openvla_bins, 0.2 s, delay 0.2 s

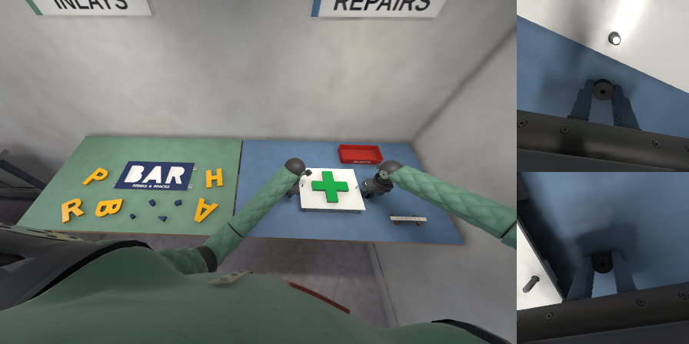R 542 116 949, 1 58 82, 100 4 -3, 26. L 151 105 958, 0 58 82, 15 81 -57, 26. Base. Camera 859, -1 -58 -82

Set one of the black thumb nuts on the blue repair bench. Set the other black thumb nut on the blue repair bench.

128 128 129 128 128 128 98 128 128 129 128 128 128 98 128 128 128
